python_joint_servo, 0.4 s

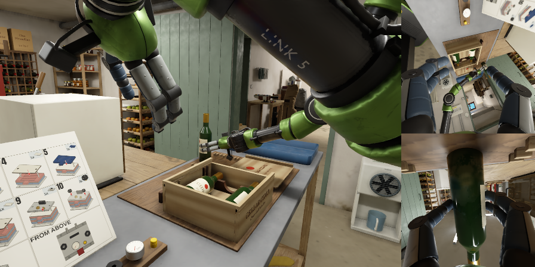R joints 40 14 53 -100 -31 8, 555 -662 89, 82 -48 -33, 50 86 0, 53, tips 0 -34 145, 12 36 146, -12 36 146. L joints 8 24 101 60 -85 161, 615 115 371, -3 -60 -80, 76 -53 38, 70, tips 0 44 145, 12 -43 147, -12 -43 147. Torso joints 805. Base. Camera 509 452 408, 7 -97 -23, -100 -7 2
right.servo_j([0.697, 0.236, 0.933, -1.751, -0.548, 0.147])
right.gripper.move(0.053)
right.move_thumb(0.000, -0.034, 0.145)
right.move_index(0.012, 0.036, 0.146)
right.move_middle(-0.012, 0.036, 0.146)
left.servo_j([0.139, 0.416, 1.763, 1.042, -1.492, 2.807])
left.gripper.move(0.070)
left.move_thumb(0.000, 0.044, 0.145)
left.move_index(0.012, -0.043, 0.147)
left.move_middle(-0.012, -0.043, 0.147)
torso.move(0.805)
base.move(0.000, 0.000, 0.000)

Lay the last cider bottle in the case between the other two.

right.servo_j([0.692, 0.206, 1.026, -1.635, -0.546, 0.009])
right.gripper.move(0.038)
right.move_thumb(0.000, -0.008, 0.137)
right.move_index(0.012, 0.013, 0.141)
right.move_middle(-0.012, 0.013, 0.141)
left.servo_j([0.140, 0.415, 1.764, 1.043, -1.492, 2.807])
left.move_thumb(0.000, 0.043, 0.146)
left.move_index(0.012, -0.044, 0.147)
left.move_middle(-0.012, -0.044, 0.147)
